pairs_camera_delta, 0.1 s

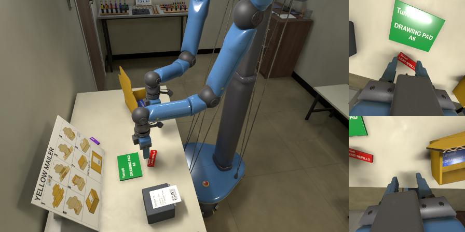R -108 -4 1236, -1 76 65, -39 -60 70, 50. L -141 169 1095, -2 76 65, -39 -60 70, 50. Base. Camera 929, 2 -76 -65

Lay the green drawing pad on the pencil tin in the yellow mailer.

R: position x=-1 y=+0 z=+0 | L: position x=+0 y=+0 z=+0 | base forward=+15 left=+57 turn_left=-2.3
